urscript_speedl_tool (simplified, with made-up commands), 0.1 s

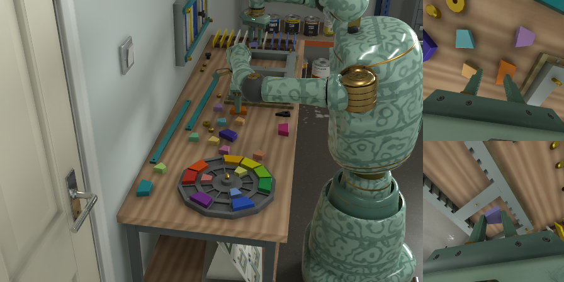R 188 821 2153, 0 100 1, -84 0 55, 32. L 97 927 1746, 2 100 0, 14 0 99, 47. Base. Camera 973, 0 53 85, 100 1 0

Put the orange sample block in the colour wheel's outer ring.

right: speedl(in_tool([0.000, 0.000, 0.000, 0.00, 0.00, 0.00]), a=5)
right: rq_move(212)
left: speedl(in_tool([-0.008, 0.074, 0.011, 0.04, 0.01, -0.11]), a=5)
left: rq_move(146)
set_base([0.000, 0.000, 0.00])
